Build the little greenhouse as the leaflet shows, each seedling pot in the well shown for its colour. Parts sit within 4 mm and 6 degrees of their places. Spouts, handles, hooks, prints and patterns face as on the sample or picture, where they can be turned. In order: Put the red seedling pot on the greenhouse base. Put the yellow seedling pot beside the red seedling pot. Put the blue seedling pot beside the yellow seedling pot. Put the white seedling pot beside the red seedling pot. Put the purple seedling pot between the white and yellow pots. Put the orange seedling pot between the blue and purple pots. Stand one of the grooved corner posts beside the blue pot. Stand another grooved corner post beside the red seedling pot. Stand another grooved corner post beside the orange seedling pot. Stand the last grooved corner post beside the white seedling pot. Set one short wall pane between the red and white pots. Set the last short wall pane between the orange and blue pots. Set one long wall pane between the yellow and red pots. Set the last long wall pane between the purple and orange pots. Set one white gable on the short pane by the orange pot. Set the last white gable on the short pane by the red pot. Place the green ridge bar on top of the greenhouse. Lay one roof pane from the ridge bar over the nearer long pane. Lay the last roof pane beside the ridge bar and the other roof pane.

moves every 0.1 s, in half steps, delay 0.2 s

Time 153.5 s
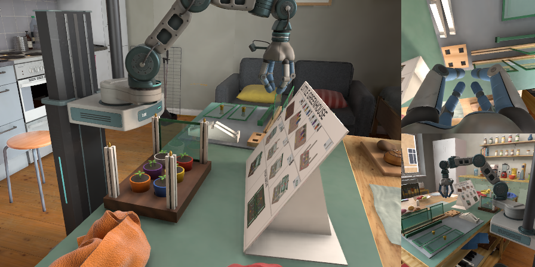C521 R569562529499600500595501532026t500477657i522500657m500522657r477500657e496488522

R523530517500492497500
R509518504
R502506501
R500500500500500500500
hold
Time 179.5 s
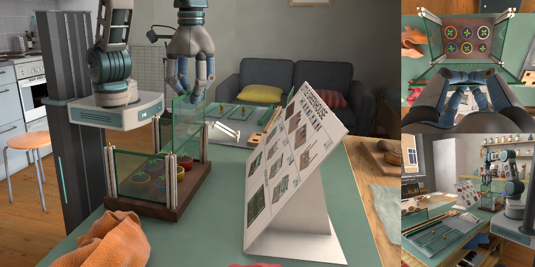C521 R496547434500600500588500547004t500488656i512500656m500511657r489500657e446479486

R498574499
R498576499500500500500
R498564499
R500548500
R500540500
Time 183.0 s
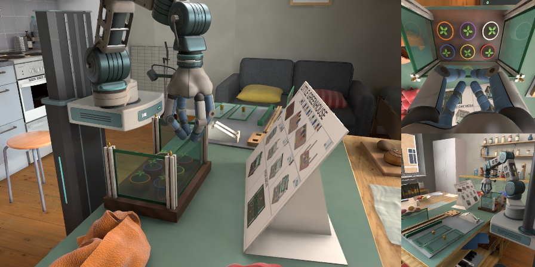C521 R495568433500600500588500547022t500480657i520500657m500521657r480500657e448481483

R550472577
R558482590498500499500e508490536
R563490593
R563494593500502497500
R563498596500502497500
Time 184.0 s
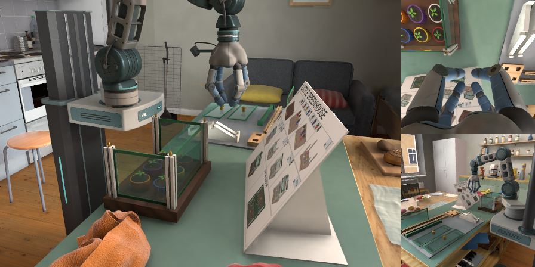C521 R522559473503600497589499545027t500477657i523500657m500523657r477500657e455476501

R565502595498502496500
R563502596498500496500
R562500595498500496500
R562500595498502496500
R562502595498502496500
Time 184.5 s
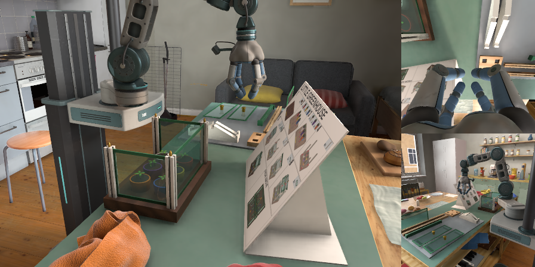C521 R537559496506600495589497545027t500477657i523500657m500523657r477500657e465476510

R562502595499500494500
R563502593499500494500e552518541
R563502593499500494500
R562502595499502494500
R563500596498502493500
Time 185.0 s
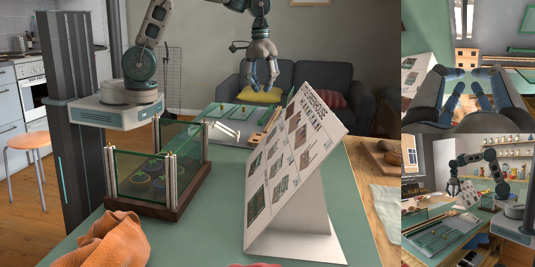C521 R555559523510599493590494544027t500477657i523500657m500523657r477500657e479479521

R563502596498500493500
R563502593499500494500
R563502593500500493500
R562504595
R562506595499500494500
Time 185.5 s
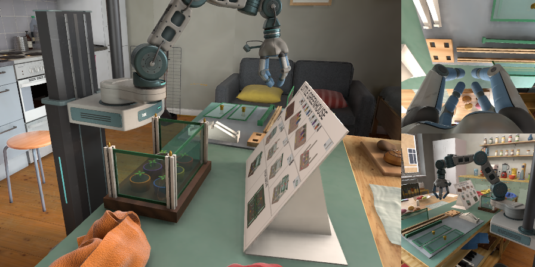C521 R572560548514599492590491543027t500477657i523500657m500523657r477500657e494485536

R562510595499500494500
R561516592500500493500
R554524582
R546530569501500496500
R531532545
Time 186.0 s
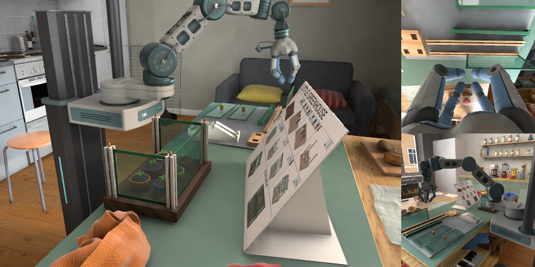C521 R588562573518598492589487543027t500477657i523500657m500523657r477500657e509496557

R516530522
R506518505
hold
R500500503501500498500
hold
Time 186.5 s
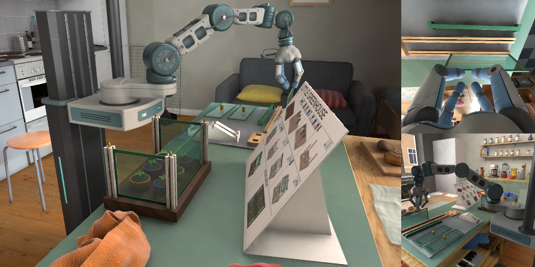C521 R595570583520598492589485543027t500477657i523500657m500523657r477500657e515504567

hold
hold
R502512507
R505528514501502498500
R507546525e509532504
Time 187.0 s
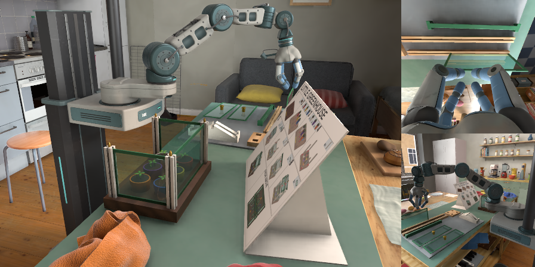C521 R595570584520598493589485542027t500477657i523500657m500523657r477500657e515504566

R509558532503500500500e514540508
R511564533
R511562533
R510546527501500498500
R507532518
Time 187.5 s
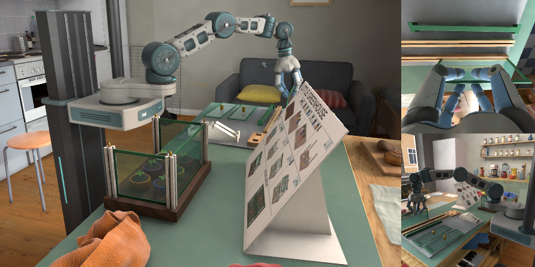C521 R597582590520598493590484542027t500477657i523500657m500523657r477500657e518512569

R504516508
hold
hold
Rt500504500i496500500m500495500r504500500
R500500500
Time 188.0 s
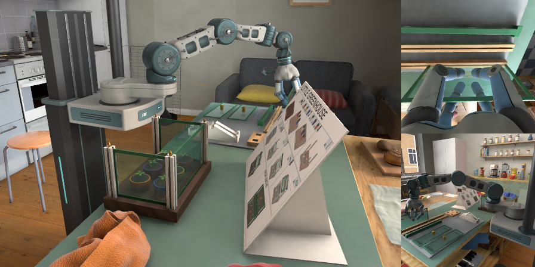C521 R599589594521598494589483541027t500477657i523500657m500523657r477500657e520516572

Ri496500500r505500500
Rt500504500i495500500m500495500r505500500
Rt500504500m500495500r505500500
Rt500504500i495500500m500495500r505500500
Rt500504500i495500500m500495500r505500500
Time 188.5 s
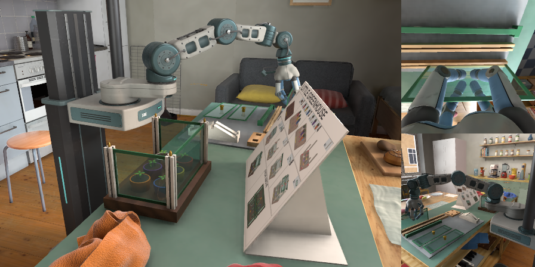C521 R599589594521598494589483541017t500482657i518500657m500518657r482500657e520516571

Rt500504500i495500500m500495500r505500500
Rt500501500i499500499m500498499r501500499
Rt500505497i491500495m500490495r509500495
Rt500510493i482500489m500482489r517500489
Rt500514492i478500487m500478486r522500487
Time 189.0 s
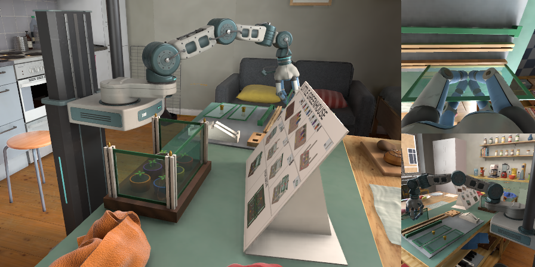C521 R599589594521598494589483541009t500486658i515500658m500513658r486500658e520516571

Rt500512493
Ri480500488r520500488
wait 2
R494486501
R489472505
R484460505
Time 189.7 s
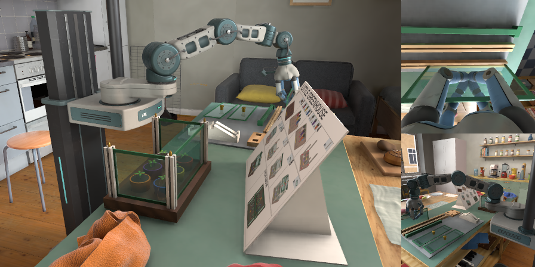C521 R599589594521598494589483542004t500488656i512500656m500511657r489500656e520516571

R481456506
R475450497502500501500
R466446485
R455444457503500502500
R445448433502500504500
